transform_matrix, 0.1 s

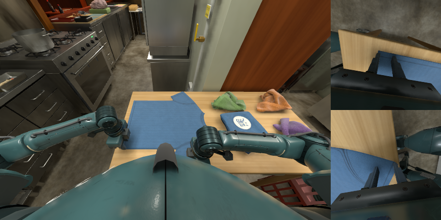R 251 -124 814, -1 0 -100, -100 1 1, 40. L 334 195 814, 0 0 -100, 100 -1 0, 32. Base. Head 0 49. Camera 107 0 1317, 66 0 -75, 0 -100 0
right matrix: -0.005 -1.000 -0.009 0.251 -1.000 0.005 -0.003 -0.124 0.003 0.009 -1.000 0.814; gripper: 0.040
left matrix: 0.006 1.000 0.003 0.334 1.000 -0.006 -0.004 0.195 -0.004 0.003 -1.000 0.814; gripper: 0.032
base: 0.000 0.000 0.000
head: 0.001 0.851

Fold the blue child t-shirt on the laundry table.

right matrix: -0.004 -1.000 -0.015 0.251 -1.000 0.004 -0.003 -0.124 0.003 0.015 -1.000 0.812
left matrix: 0.006 1.000 -0.002 0.334 1.000 -0.006 -0.006 0.195 -0.006 -0.002 -1.000 0.811
head: 0.002 0.851
